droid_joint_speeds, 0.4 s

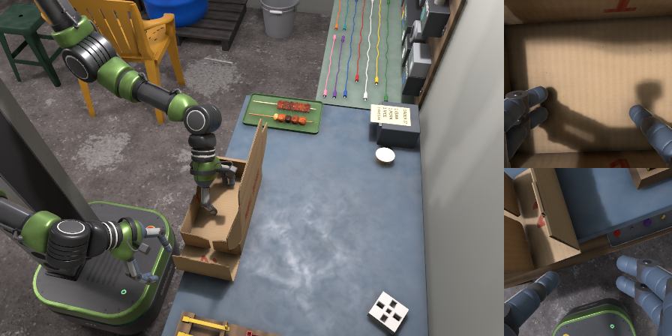R joints 11 -16 101 51 -66 70, 460 -203 823, 44 1 -90, -24 -96 -13, 58, tips 0 -38 146, 12 37 146, -12 36 147. L joints -16 11 73 38 -70 84, 550 28 801, 23 1 -97, -15 -99 -4, 84, tips 0 52 145, 12 -49 147, -12 -49 147. Torso joints 714. Base. Camera 797 -524 1684, -16 59 -79, 97 22 -4

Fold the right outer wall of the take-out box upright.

[0.02, -0.07, 0.02, 0.05, 0.08, -0.03, 0.54, 0.000, 0.000, 0.000, 0.000, 0.000, 0.000, 0.000, 0.000, 0.000, 0.00, 0.01, -0.05, 0.01, 0.03, -0.02, 0.34, 0.000, 0.000, 0.000, 0.000, 0.000, 0.000, 0.000, -0.004, 0.000, 0.000, 0.000, 0.000, 0.000]
